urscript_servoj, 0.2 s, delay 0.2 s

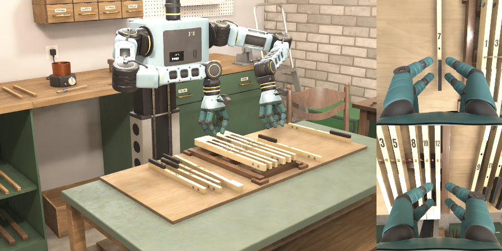R joints 70 38 -83 114 -115 90 -16, 428 -101 125, 13 -2 -99, 1 -100 3, 21, tips 19 -19 131, 19 18 131, -19 19 131, -19 -19 131. L joints 74 55 -93 118 -123 70 -20, 471 173 106, 33 -6 -94, 0 -100 6, 22, tips 19 19 131, 19 -19 131, -19 -19 132, -19 19 131. Torso joints 766. Base. Camera 1696 -1213 652, -76 59 -29, 62 78 -2
servoj([1.2203, 0.6668, -1.4521, 1.9925, -2.0005, 1.5769, -0.2757]) # right
rq_move(208) # right
set_thumb([0.019, -0.019, 0.131]) # right
set_index([0.019, 0.018, 0.131]) # right
set_middle([-0.019, 0.019, 0.131]) # right
set_ring([-0.019, -0.019, 0.131]) # right
servoj([1.2935, 0.9587, -1.6228, 2.0645, -2.1481, 1.2136, -0.3514]) # left
rq_move(205) # left
set_thumb([0.019, 0.019, 0.131]) # left
set_index([0.019, -0.019, 0.131]) # left
set_middle([-0.019, -0.019, 0.132]) # left
set_ring([-0.019, 0.019, 0.131]) # left
set_torso([0.766])
set_base([0.000, 0.000, 0.0000])

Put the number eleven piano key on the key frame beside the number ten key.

servoj([1.1393, 1.1525, -1.4717, 2.2796, -2.1609, 1.3731, -0.4020]) # right
rq_move(206) # right
set_thumb([0.019, -0.018, 0.131]) # right
set_index([0.019, 0.019, 0.131]) # right
servoj([1.2936, 0.9582, -1.6229, 2.0633, -2.1480, 1.2138, -0.3518]) # left
rq_move(204) # left
set_thumb([0.019, 0.019, 0.132]) # left
set_middle([-0.019, -0.019, 0.131]) # left
set_base([0.000, 0.000, 0.0003])
